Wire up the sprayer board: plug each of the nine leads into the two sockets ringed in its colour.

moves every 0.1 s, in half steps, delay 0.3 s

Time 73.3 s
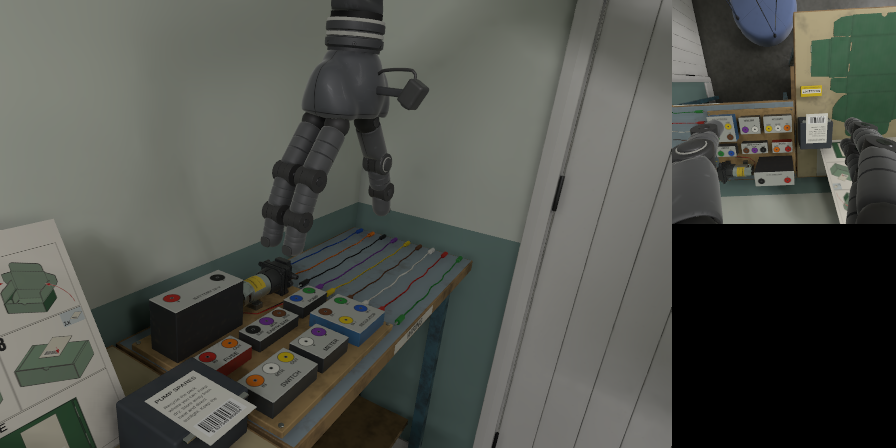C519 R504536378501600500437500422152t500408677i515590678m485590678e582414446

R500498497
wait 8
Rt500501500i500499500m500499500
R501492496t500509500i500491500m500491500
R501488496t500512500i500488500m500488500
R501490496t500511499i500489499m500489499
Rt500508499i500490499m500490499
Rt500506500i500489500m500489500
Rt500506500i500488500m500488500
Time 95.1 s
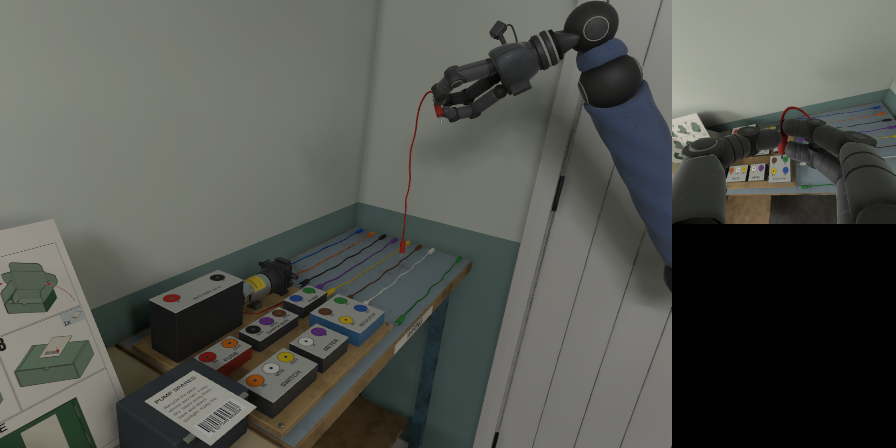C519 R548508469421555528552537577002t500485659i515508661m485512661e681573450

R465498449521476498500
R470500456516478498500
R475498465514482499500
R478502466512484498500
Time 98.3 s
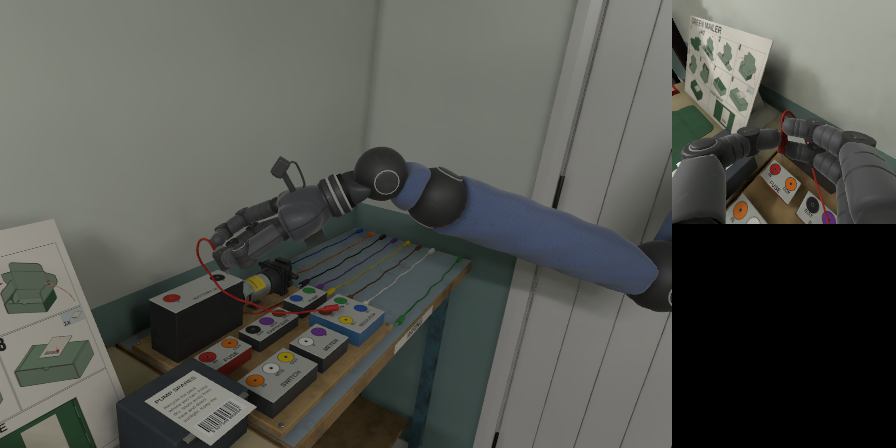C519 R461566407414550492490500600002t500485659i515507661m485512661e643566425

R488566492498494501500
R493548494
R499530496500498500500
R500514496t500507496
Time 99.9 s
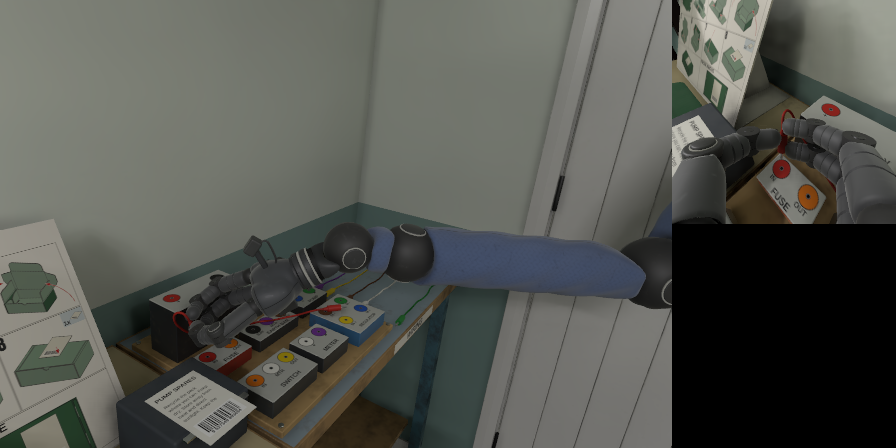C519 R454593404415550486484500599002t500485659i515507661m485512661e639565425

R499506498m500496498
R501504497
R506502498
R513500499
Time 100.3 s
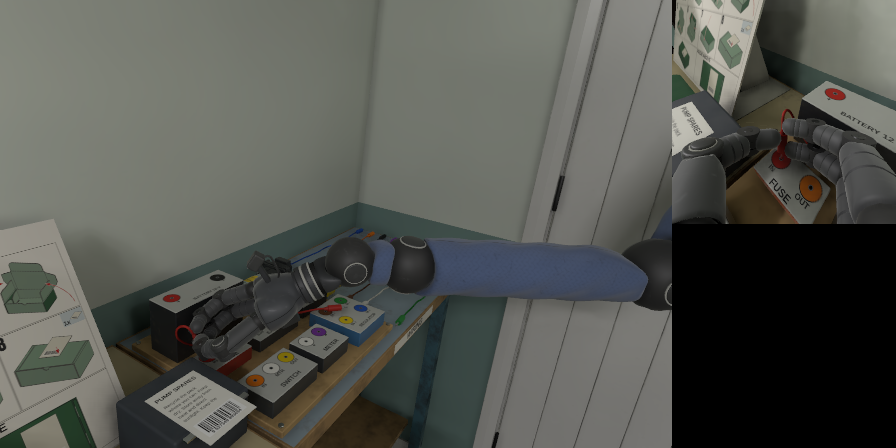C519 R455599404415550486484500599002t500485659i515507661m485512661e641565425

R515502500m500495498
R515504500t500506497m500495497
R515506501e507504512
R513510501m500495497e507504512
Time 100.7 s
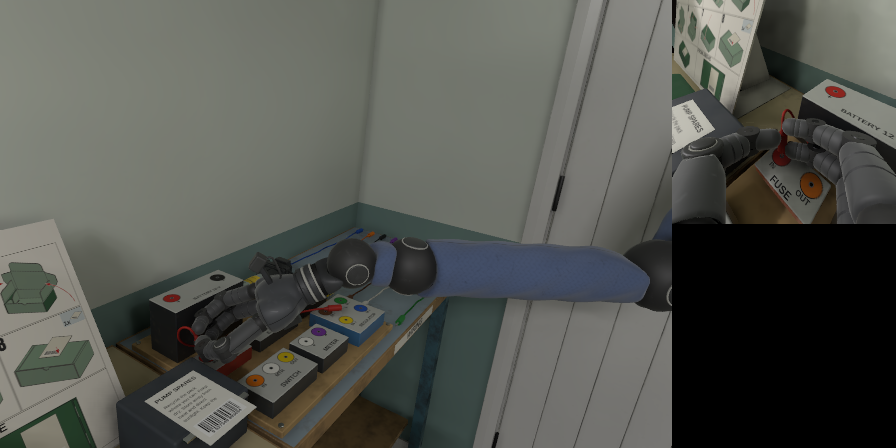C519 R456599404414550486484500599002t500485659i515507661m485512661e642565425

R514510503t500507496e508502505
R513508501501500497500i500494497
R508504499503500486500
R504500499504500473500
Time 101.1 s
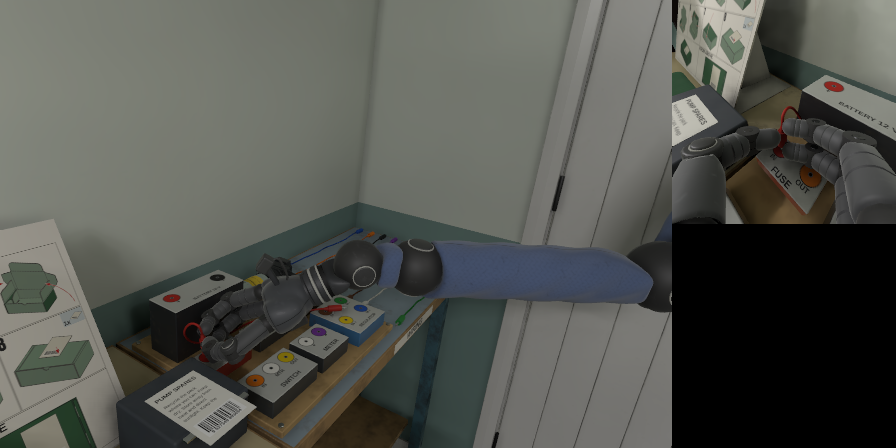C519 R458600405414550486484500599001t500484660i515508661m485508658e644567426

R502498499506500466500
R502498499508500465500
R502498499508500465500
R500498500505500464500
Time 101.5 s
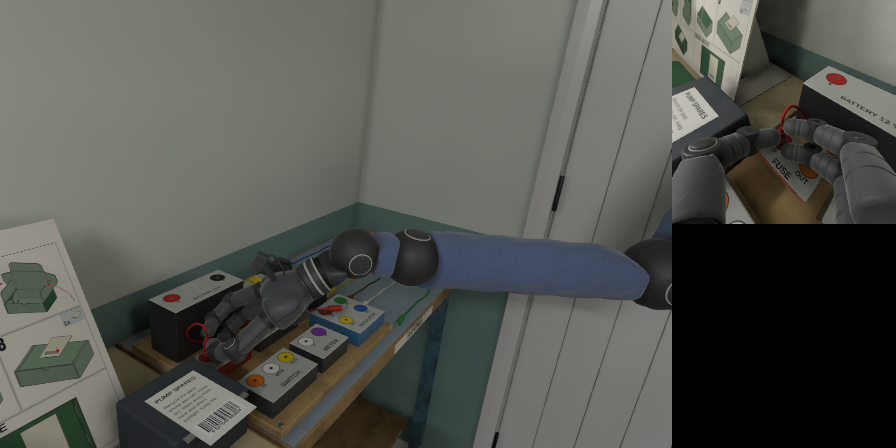C519 R460601405422561487484500599001t500484660i515508661m485507658e642565426

R500498500505500464500
R501500497507500467500
R502506499505500479500
R504516499
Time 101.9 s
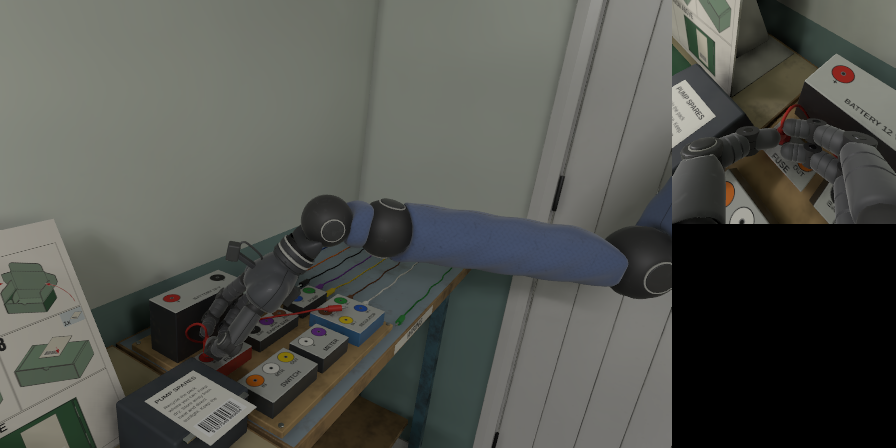C519 R460600405440579490484500599001t500484660i515508660m485507658e630560423

R504524499
R504530499
R503528497
R504532499e496498512
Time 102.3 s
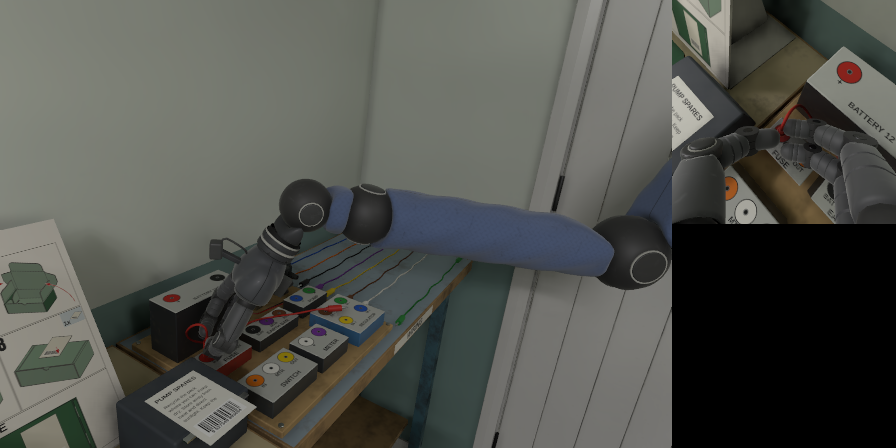C519 R460601405450586492484500599001t500484660i515508659m485507658e622555421

hold
R506530498
hold
hold
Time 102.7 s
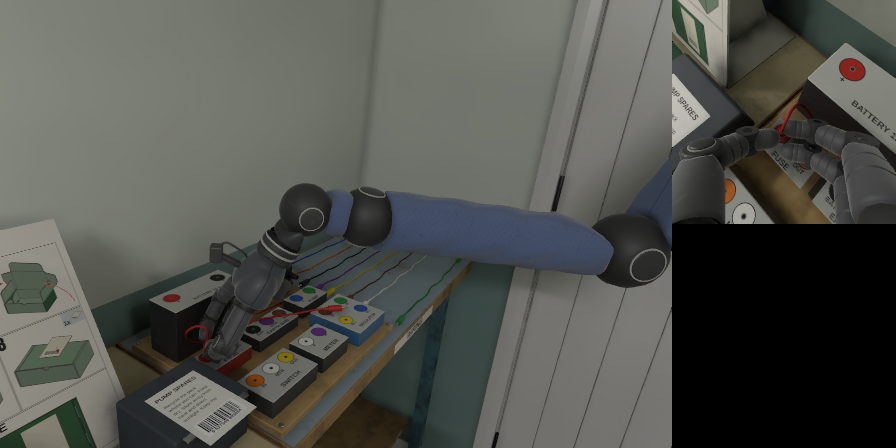C519 R460602405449586492484500599001t500484659i515508657m485507658e621555422

R506518498t500507497i500495501m500501500
R506508498t500502498i500502502m500506501
R506504498t500496499i500510503m500511502
R505502496t500494500i500513503m500512502
R506498498i500514504
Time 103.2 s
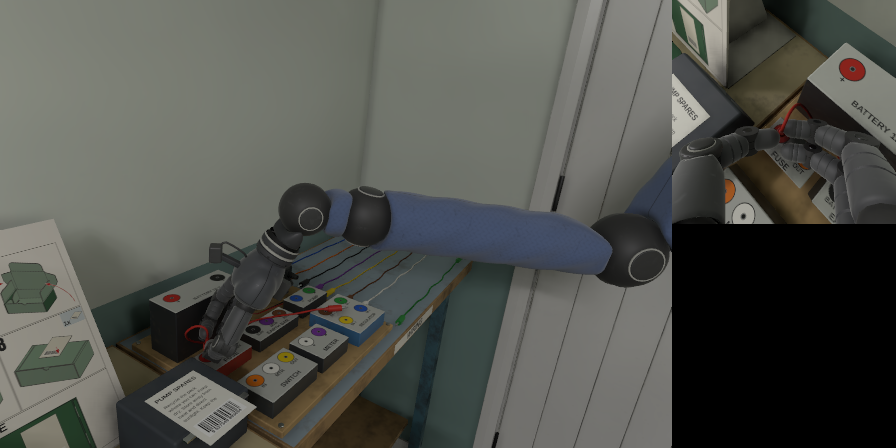C519 R460602405450586492484500599002t500483659i515508657m485508658e621555422

R506494498t500497500i500514505
R510484498i500505502
R516472498i500500499
R522460502i500498499
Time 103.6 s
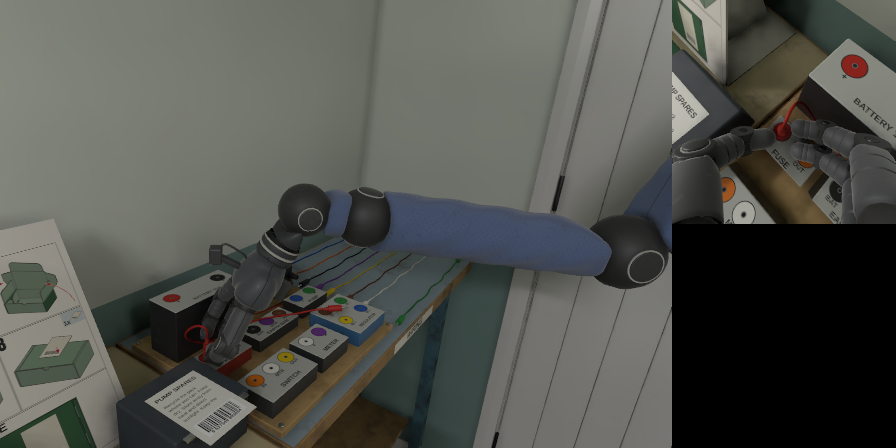C519 R460603406451587492484500599019t500478659i515519660m485520660e622555422

R526450507503500501500
R542440520511506506500
R560430532521512511500
R575436544528510506500
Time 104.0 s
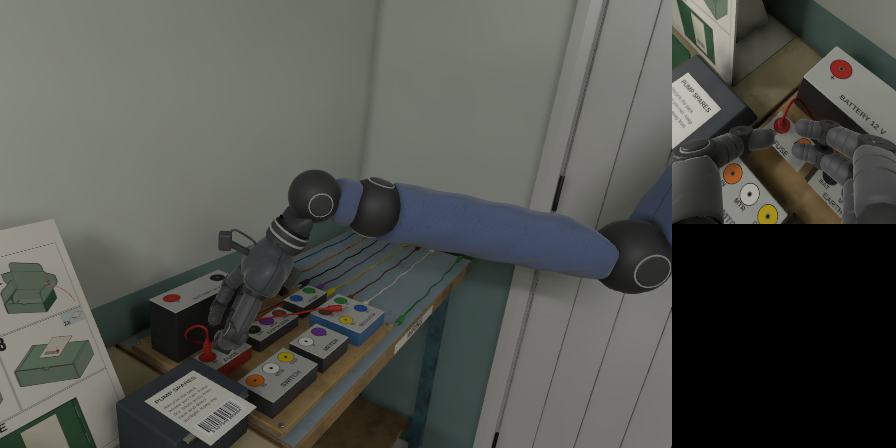C519 R464596406450586492484500599021t500477658i515521660m485520660e624557421

R581448552532506494500
R579462559531498475500
R575474561528492457500
R569484557525488447500
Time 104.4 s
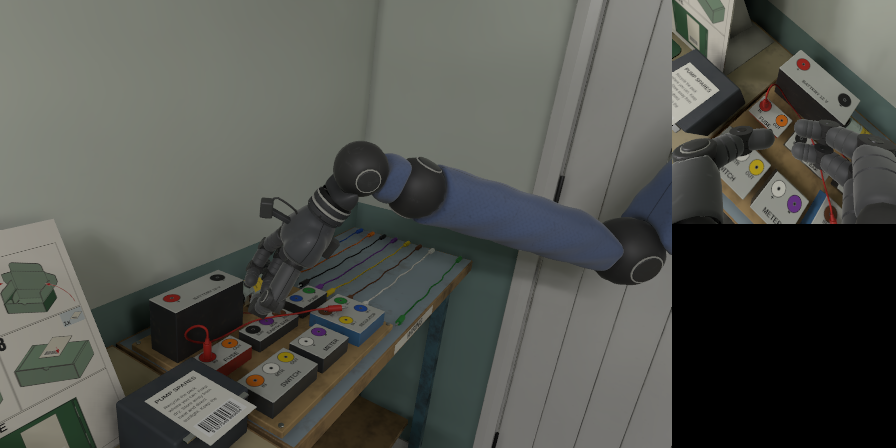C519 R478582415446584510490482598021t500477658i515521660m485520660e634561438

R564494554519484445500e465492456
R565504556512482444500
R565510556505482447500
R548510541501488463500
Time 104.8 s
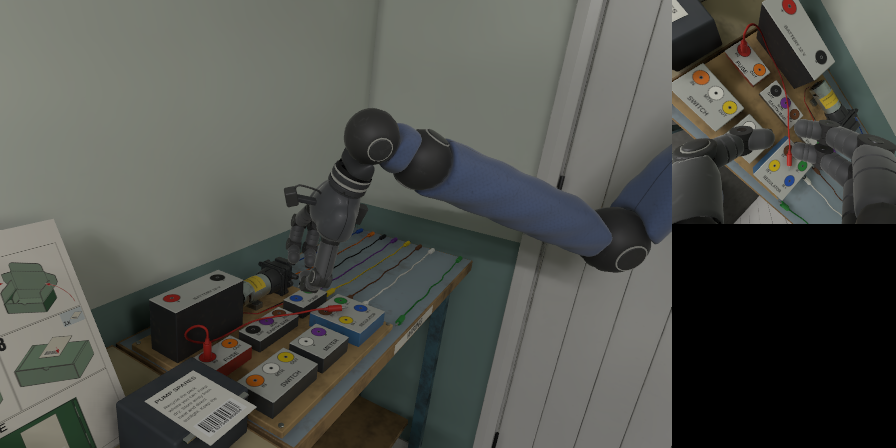C519 R494578428472593524475468592021t500477658i515521660m485520660e632558446

R528508523499494481500
R517506517499496487500e497494519
R517508515498496490500e499490558
R522518519491496493500e514498552
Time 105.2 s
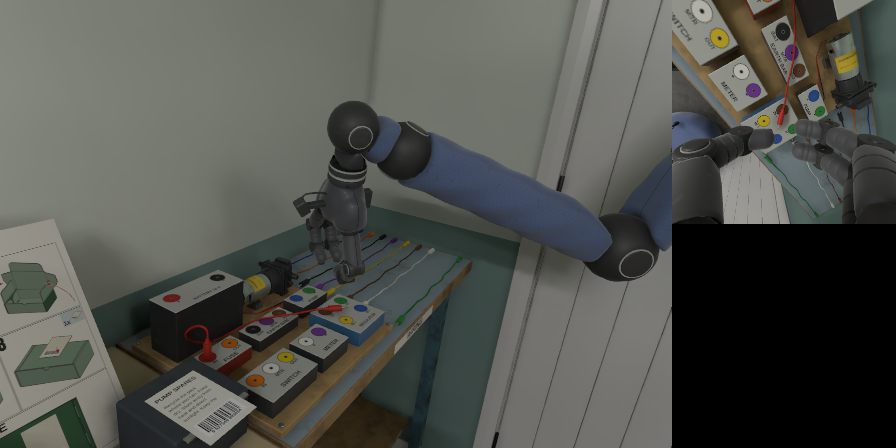C519 R506580439497597525457476587021t500477658i515521660m485520660e629559437

R535538534473492498500e538524483
R538550537464490501500e547536428
R529544519472494505500e533526431
R512526504485498506500
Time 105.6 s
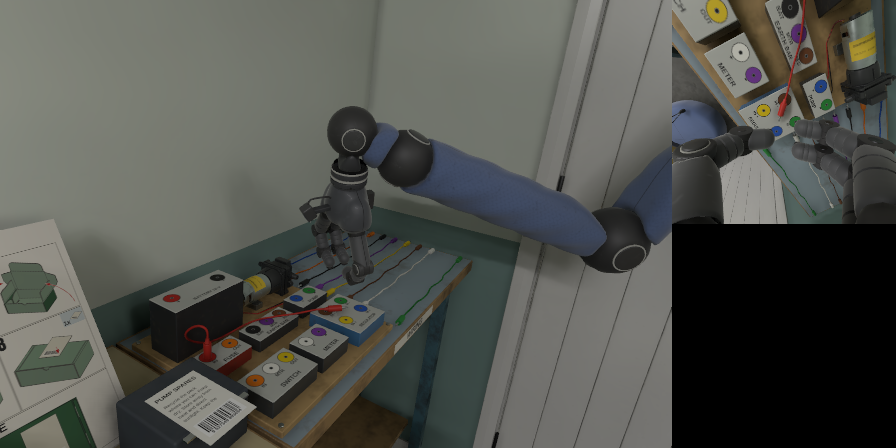C519 R511584444503598518452485586021t500477658i515521660m485520660e631558444

R504512499
R500502500
hold
hold
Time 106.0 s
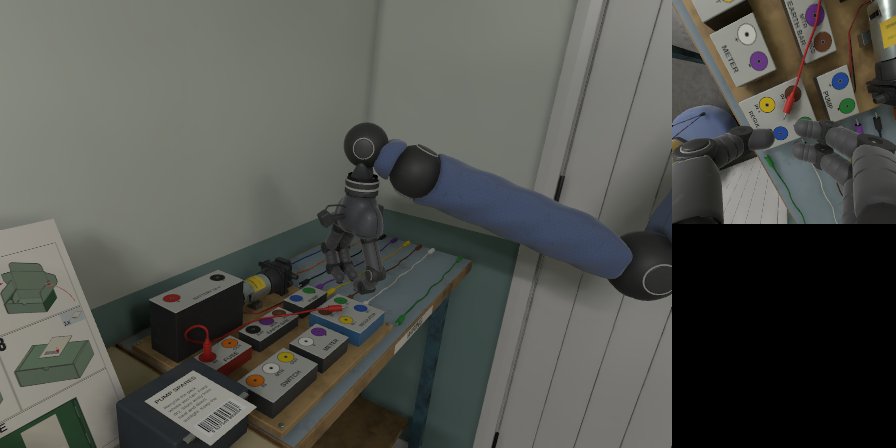C519 R516593447500600499449501586021t500477658i515521660m485520660e639564431

R489502494500510500500
R474510489500522500500
R462520485500528500500
R459532484501528502500
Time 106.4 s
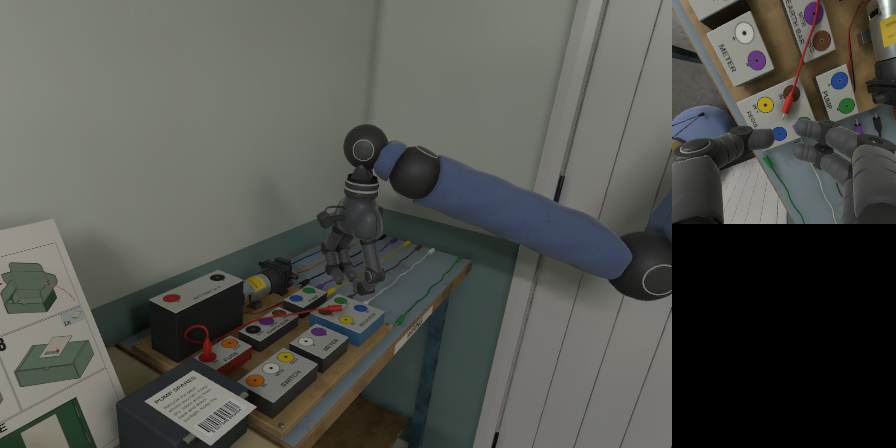C519 R515593448500600500450500586021t500477658i515521660m485520660e639564431

R472530488501522502500
R489524494501516502500
R499522496
R501520497
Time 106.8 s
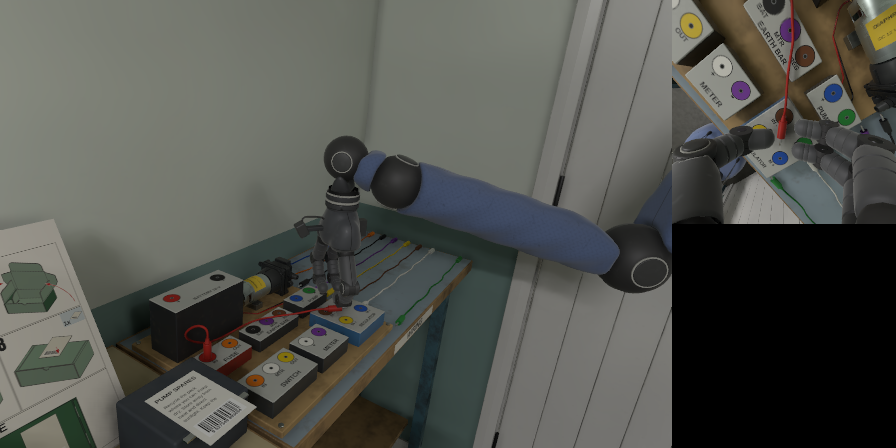C519 R507599445500600500468500595021t500477658i515521660m485520660e633561432

R503516497
R501510497
R502504499
R502500499
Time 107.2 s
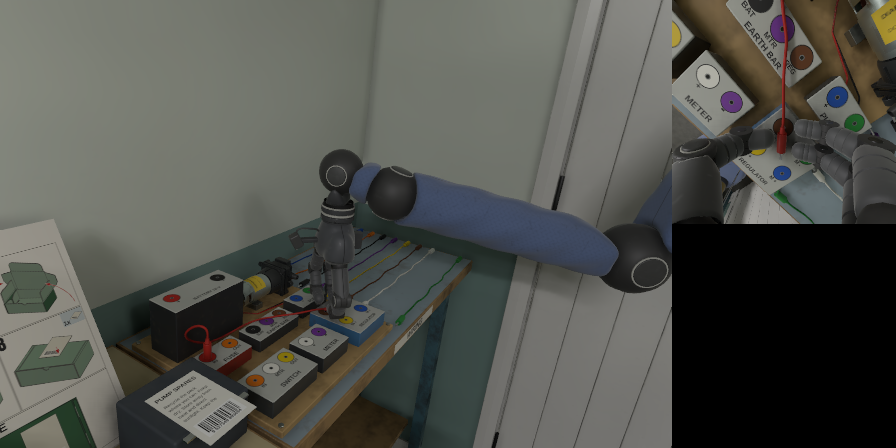C519 R506605445500600500473500596021t500477658i515521660m485520660e633561431

Rt500501500
hold
Rt500504500i500496500m500496500
Rt500504500i500495500
Rt500504500m500496500
Rt500503500i500495500m500496500
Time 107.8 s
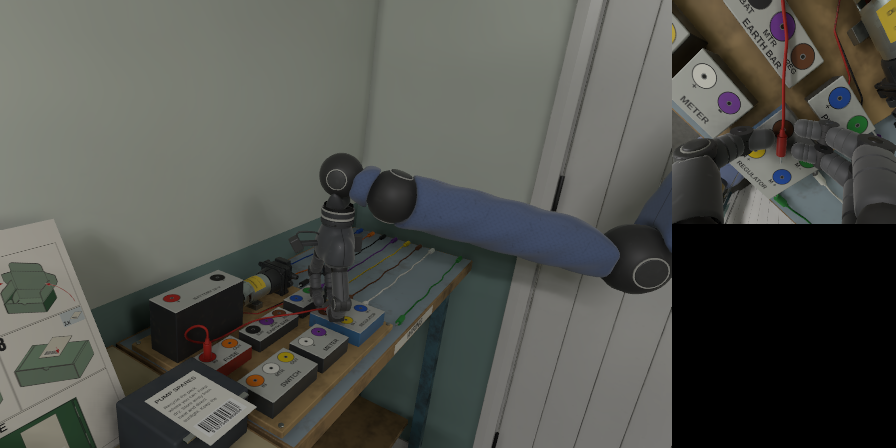C519 R506606445500600500473500596020t500478658i515521660m485520660e633561431

Rt500503501i500496501m500496501
Rt500503501i500496501m500496501
Rt500503500i500495500m500496500
Rt500498500i500495500m500501500
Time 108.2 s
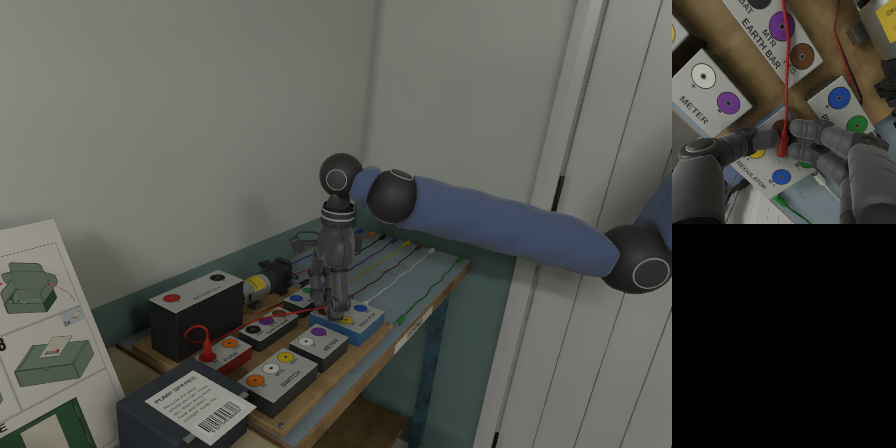C519 R506606445500600500473500596009t500483658i515515660m485515659e633561431

Rt500498500i500494500m500501500
hold
Ri500495500
Ri500494500
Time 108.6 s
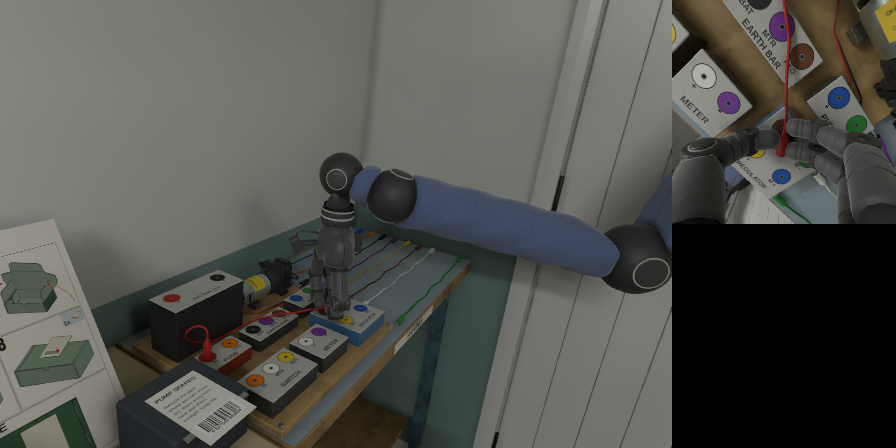C519 R506605445499600500473500596006t500483659i515511660m485513660e633561431

Rt500501500i500499500
Rt500504498i500498498m500497499
Rt500507497i500496497m500495498
Rt500509496i500494496m500493497
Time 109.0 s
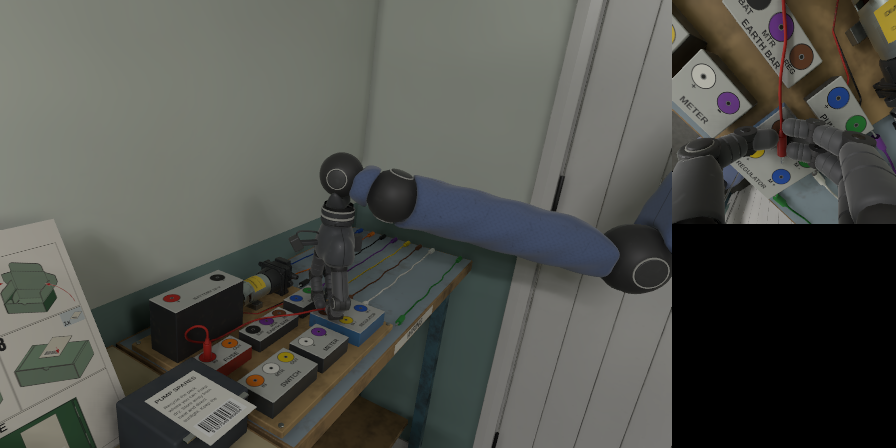C519 R506605445499600500473500596006t500482659i515507661m485514660e633561431

Ri500494497
hold
hold
R503492497
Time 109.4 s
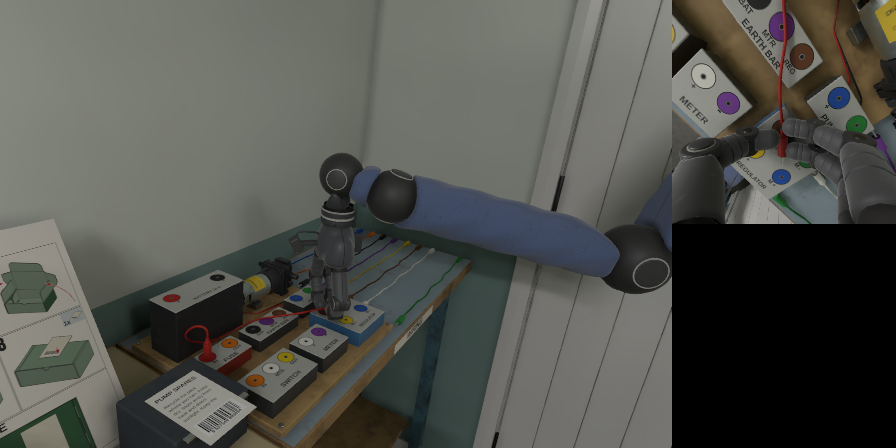C519 R506606445499600500473500596003t500484658i515507660m485513660e633561431

R503484497
R501472497501502502500
R500460496500502504500
R502438493499504509500
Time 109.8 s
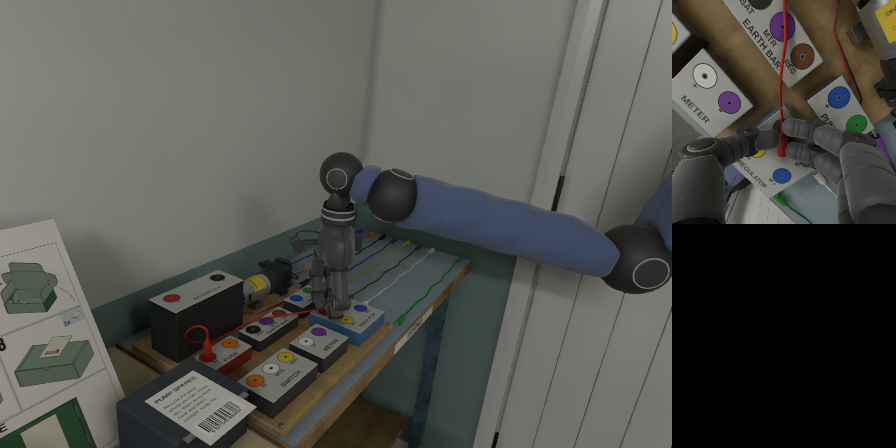C519 R506605445500600500473500596003t500484658i515507660m485513660e633561431

R498416488501506513500
R492406484500506515500
R487402477500508517500
R482404471500508517500
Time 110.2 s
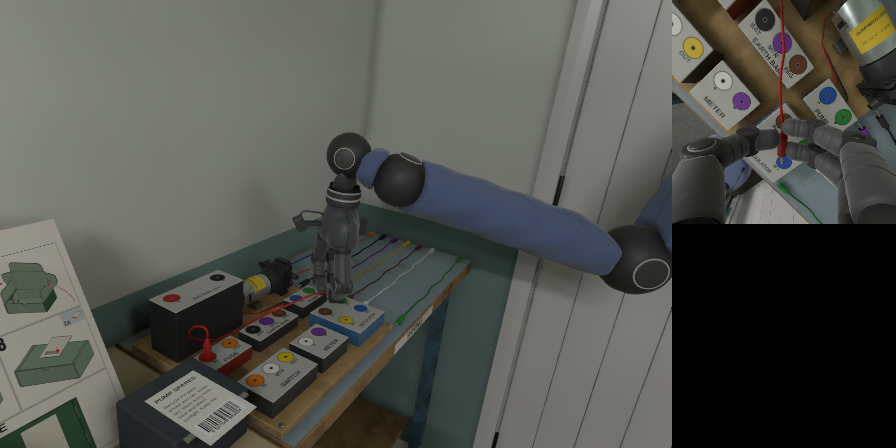C519 R506594444494600500475499597003t500484658i515507660m485513660e634562432

R477408468500508517500
R471410464500510517500
R466412457501510519500
R462416453503510518500
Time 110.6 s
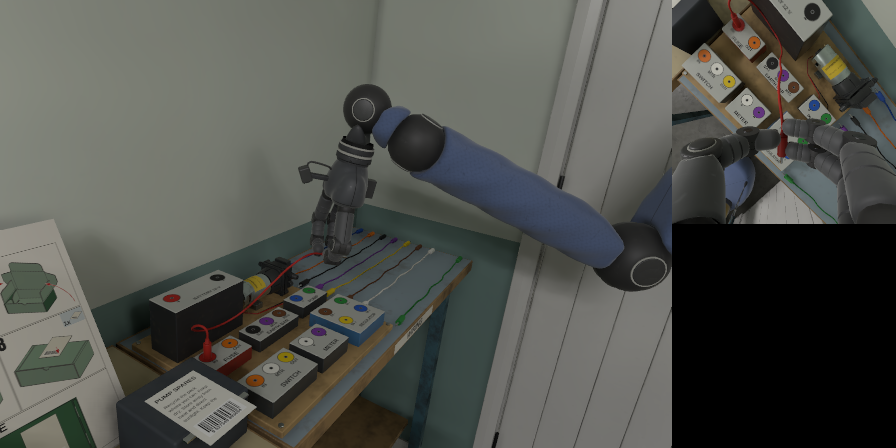C519 R501573439481598501481496598003t500484658i515507660m485513660e633561432

R461422449503510518500
R454426447504510520500
R448430445504510520500
R445436442504510520500
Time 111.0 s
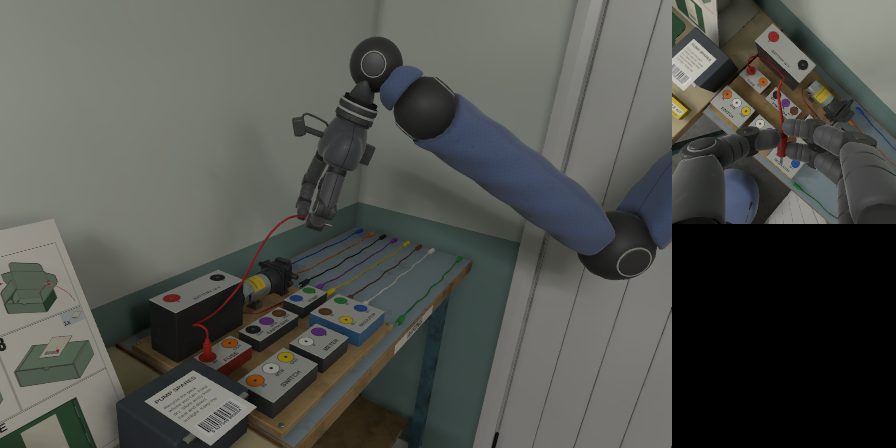C519 R493555430468595505490492599003t500484658i515507660m485513660e627557435

R440442440504510520500
R436448439504510520500
R433454438504508520500
R427466438504506520500
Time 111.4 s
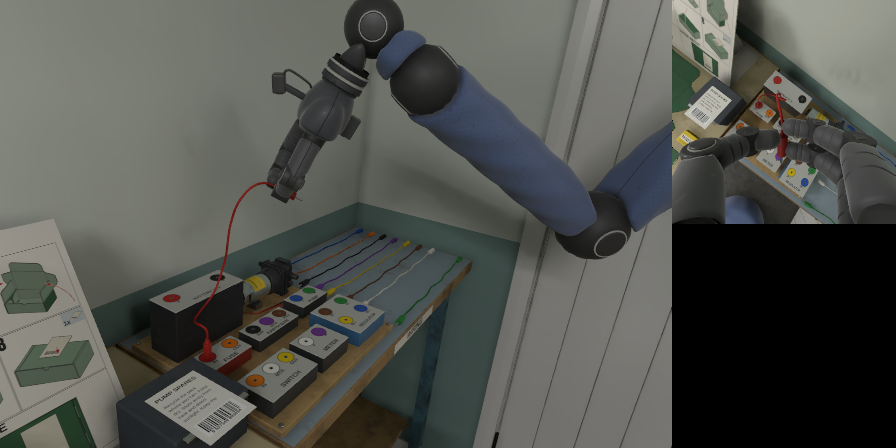C519 R481541418455589511500488599003t500484658i515507660m485513660e617550440

R423474440504506520500
R418488444504506520500
R412502451502504521500
R413522463501502519500
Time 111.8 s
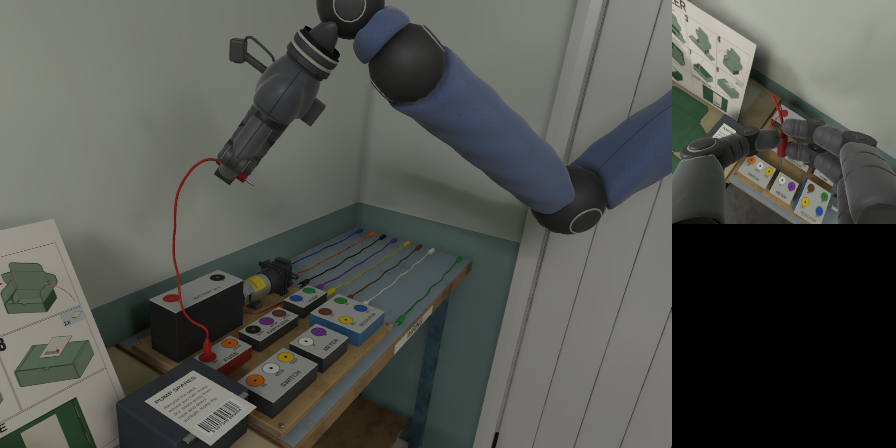C519 R464532405444581517508485598003t500484658i515507660m485513660e605540442

R417540479501500519500e488494459
R430562502501498519500e506510472
R445578524498496518500e524526478
R465588544498494518500e541542488
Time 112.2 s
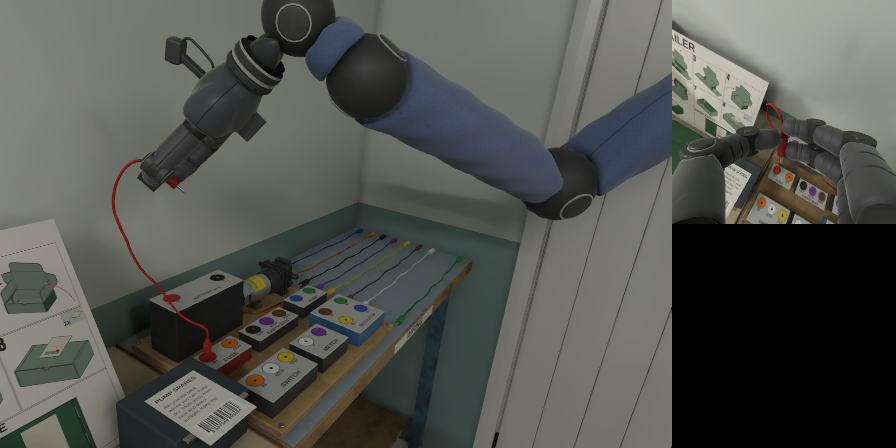C519 R444535396435573521514484598003t500484658i515507660m485513660e595532436

R484590551496492517500e552550501
R501590558496490517500
R511584560495490515500
R517578554493490516500
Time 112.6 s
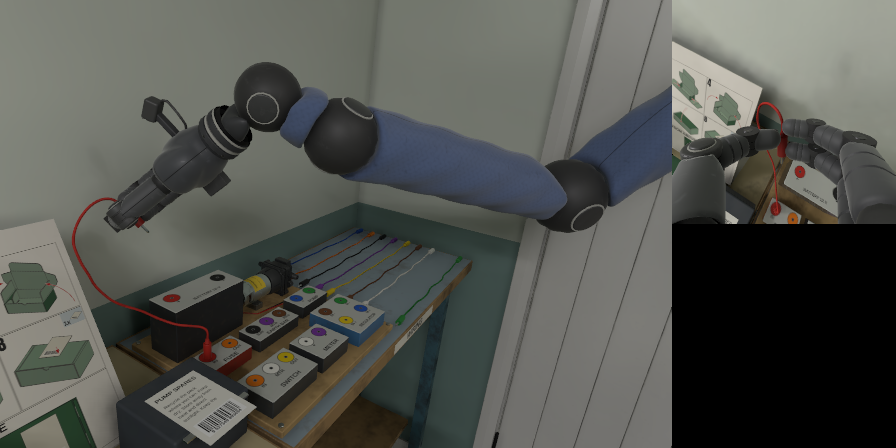C519 R432551403426564519513487598003t500484658i515507660m485513660e599536432

R519568542491488514500e558542516
R520556529491488514500e549532515
R514544520492488512500e539522511
R510532509493490509500
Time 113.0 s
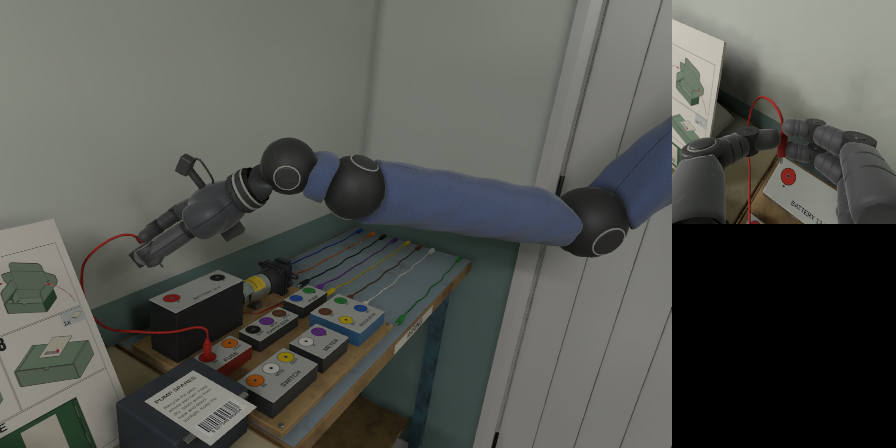C519 R434569415418557510507493599003t500484658i515507660m485513660e612548435

R505518502496494506500t500506497m500495498
R504506499t500505497i500495497
hold
R502498499498500501500
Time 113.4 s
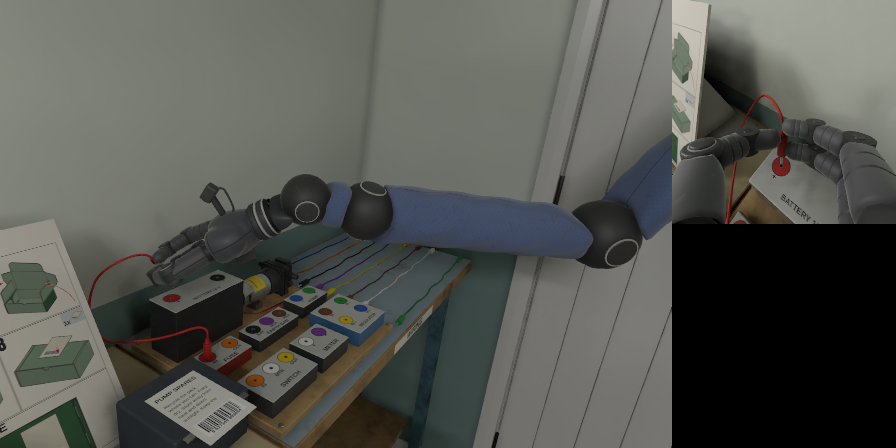C519 R436578418414551500500499600003t500484658i515507660m485513660e621553437

hold
hold
R501508497
R499518498t500505498i500495498m500496498
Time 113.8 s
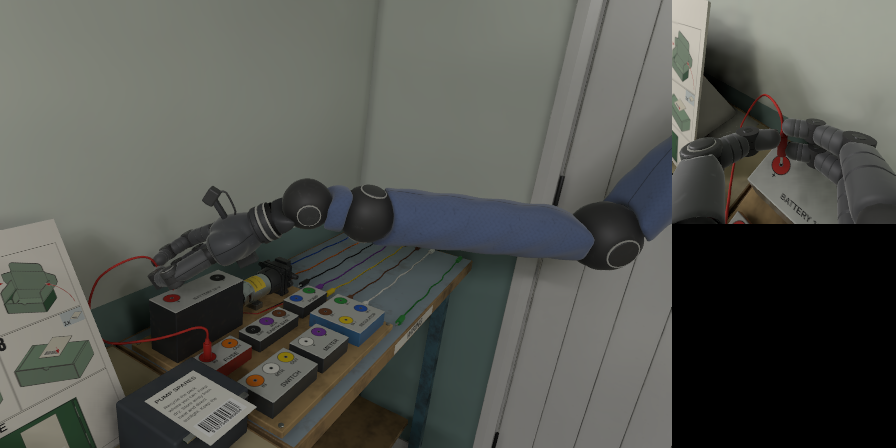C519 R436579418413550499499500600003t500484658i515507660m485513660e622554437

R497516497i500496498
R497508497t500504498
R499504498
R502502499
